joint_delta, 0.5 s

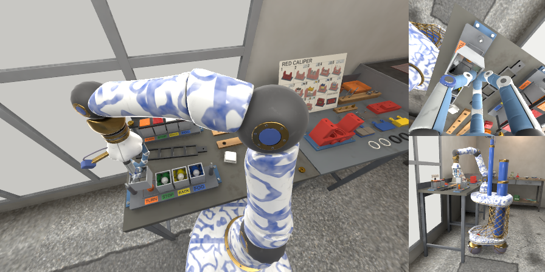R joints -14 18 59 93 -12 80 60, 243 367 1012, -6 -2 -100, 96 26 -6, 0, tips 0 -9 147, 5 5 145, -5 4 146. Torso joints 420. Base. Head 0 50. Camera 17 152 1440, 64 0 -77, 0 -100 0

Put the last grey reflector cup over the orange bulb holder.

R496518499510489489471508t500516491i482488487m518488486 B500500500
